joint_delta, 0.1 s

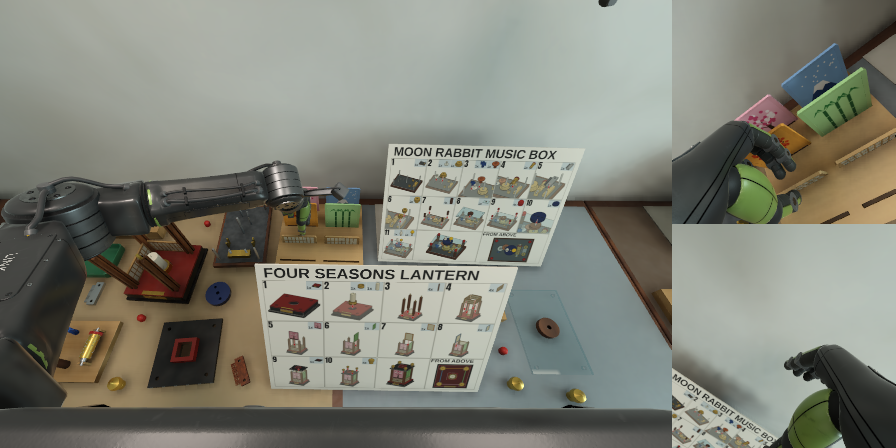R joints 116 49 -74 83 82 -97 32, 530 -291 571, -1 0 -100, 100 0 -1, 96, tips 15 -12 123, 21 106 124, 4 106 125, -13 107 122, -28 104 102. L joints 68 28 -93 94 44 -72 76, 498 80 99, -20 0 -98, -98 -2 20, 18, tips 15 -30 124, 24 -64 125, 7 -63 125, -10 -41 66, -21 -39 60. Torso joints 476. Base. Head 0 55. Camera 97 -1 683, 57 0 -82, 0 -100 0

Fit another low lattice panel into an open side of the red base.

Rt500500500i500500500r500500500 L486498494483493535471501t500500500i500500500m500500500r500500500l500500500 B500500500 E499499
